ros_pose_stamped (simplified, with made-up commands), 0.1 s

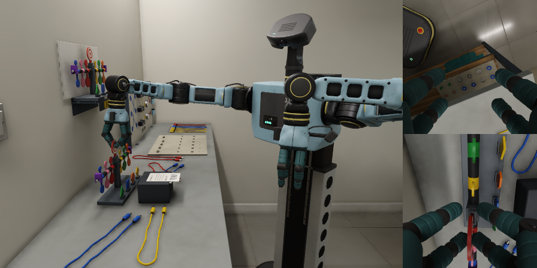R 593 -396 185, 11 2 -99, -71 71 -7, 14, tips 19 -15 131, 19 15 131, -19 9 130, -19 -8 131. L 425 240 200, 6 3 -100, 90 43 7, 50, tips 19 33 131, 19 -33 131, -19 -33 131, -19 33 131. Base. Camera 1007 581 470, -63 -74 -24, -76 65 0
right_pose: {position: {x: 0.5928, y: -0.3957, z: 0.1849}, orientation: {x: -0.383, y: 0.922, z: -0.013, w: 0.056}}
right_gripper: {position: 0.0137}
right_thumb: {thumb_x: 0.0188, thumb_y: -0.0151, thumb_z: 0.1310}
right_index: {index_x: 0.0186, index_y: 0.0148, index_z: 0.1308}
right_middle: {middle_x: -0.0186, middle_y: 0.0088, middle_z: 0.1305}
right_ring: {ring_x: -0.0186, ring_y: -0.0081, ring_z: 0.1305}
left_pose: {position: {x: 0.4246, y: 0.2402, z: 0.2000}, orientation: {x: 0.535, y: 0.844, z: 0.029, w: 0.018}}
left_gripper: {position: 0.0500}
left_thumb: {thumb_x: 0.0186, thumb_y: 0.0332, thumb_z: 0.1311}
left_index: {index_x: 0.0186, index_y: -0.0330, index_z: 0.1312}
left_middle: {middle_x: -0.0186, middle_y: -0.0327, middle_z: 0.1312}
left_ring: {ring_x: -0.0186, ring_y: 0.0328, ring_z: 0.1311}
base: {forward: 0.0000, left: 0.0000, turn_left: 0.000}

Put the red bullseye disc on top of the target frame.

right_pose: {position: {x: 0.5926, y: -0.3959, z: 0.1851}, orientation: {x: -0.383, y: 0.922, z: -0.013, w: 0.056}}
right_gripper: {position: 0.0177}
right_thumb: {thumb_x: 0.0188, thumb_y: -0.0181, thumb_z: 0.1310}
right_index: {index_x: 0.0186, index_y: 0.0178, index_z: 0.1308}
right_middle: {middle_x: -0.0186, middle_y: 0.0108, middle_z: 0.1305}
right_ring: {ring_x: -0.0186, ring_y: -0.0091, ring_z: 0.1305}
left_pose: {position: {x: 0.4246, y: 0.2400, z: 0.2001}, orientation: {x: 0.535, y: 0.844, z: 0.030, w: 0.019}}
left_gripper: {position: 0.0506}
left_thumb: {thumb_x: 0.0186, thumb_y: 0.0334, thumb_z: 0.1311}
left_index: {index_x: 0.0186, index_y: -0.0335, index_z: 0.1312}
left_middle: {middle_x: -0.0186, middle_y: -0.0330, middle_z: 0.1313}
left_ring: {ring_x: -0.0186, ring_y: 0.0334, ring_z: 0.1312}
